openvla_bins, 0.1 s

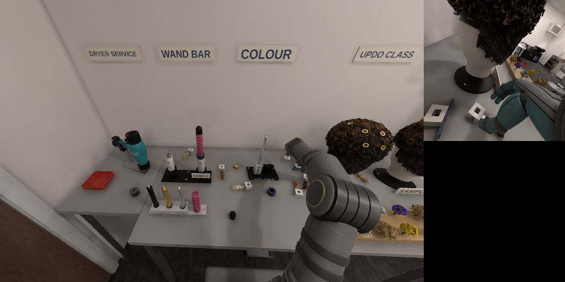R 466 155 674, 18 58 80, 86 29 -41, 42, tips 12 12 104, 18 67 105, 3 67 105. Base. Camera 577, 0 -82 -58

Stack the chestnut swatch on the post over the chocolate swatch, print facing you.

128 128 129 128 129 128 133 128 128 128 128 128 128 128 128 128 128 128 128
